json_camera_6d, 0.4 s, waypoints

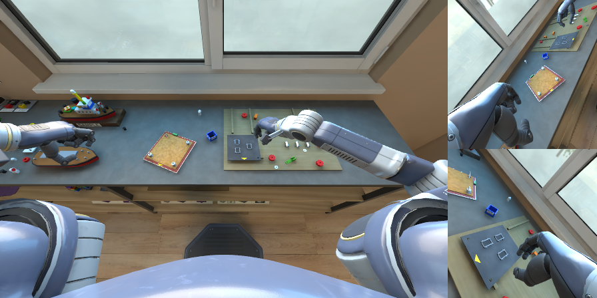R 158 -43 654, -2 50 87, -43 -79 44, 24, tips 15 28 125, 24 66 125, 6 66 125, -10 40 66, -21 39 60. L -419 10 465, 1 54 84, -48 74 -47, 21, tips 17 -22 107, 17 -72 108, 6 -43 74, -10 -40 66, -21 -39 60. Base. Head 0 57. Camera 630, 0 -54 -84
{"right": {"position": [0.158, -0.043, 0.654], "rotation": [-0.903, 0.364, -0.228, -0.429, -0.787, 0.443], "gripper": 0.024, "thumb": [0.015, 0.028, 0.125], "index": [0.024, 0.066, 0.125], "middle": [0.006, 0.066, 0.125], "ring": [-0.010, 0.040, 0.066], "little": [-0.021, 0.039, 0.060]}, "left": {"position": [-0.419, 0.010, 0.465], "rotation": [0.876, 0.404, -0.265, -0.483, 0.739, -0.470], "gripper": 0.021, "thumb": [0.017, -0.022, 0.107], "index": [0.017, -0.072, 0.108], "middle": [0.006, -0.043, 0.074], "ring": [-0.010, -0.040, 0.066], "little": [-0.021, -0.039, 0.060]}, "base": [0.000, 0.000, 0.000], "head": [0.000, 1.000]}

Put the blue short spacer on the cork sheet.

{"right": {"position": [0.306, -0.070, 0.671], "rotation": [-0.994, 0.091, -0.056, -0.107, -0.859, 0.501], "gripper": 0.023, "thumb": [0.015, 0.028, 0.125], "index": [0.024, 0.066, 0.125], "middle": [0.006, 0.066, 0.125], "ring": [-0.010, 0.040, 0.066], "little": [-0.021, 0.039, 0.059]}, "left": {"position": [-0.419, 0.010, 0.465], "rotation": [0.876, 0.404, -0.264, -0.483, 0.739, -0.470], "gripper": 0.021, "thumb": [0.017, -0.022, 0.107], "index": [0.017, -0.072, 0.108], "middle": [0.006, -0.043, 0.075], "ring": [-0.010, -0.041, 0.067], "little": [-0.021, -0.038, 0.059]}, "base": [0.000, 0.000, 0.000], "head": [0.000, 1.000]}
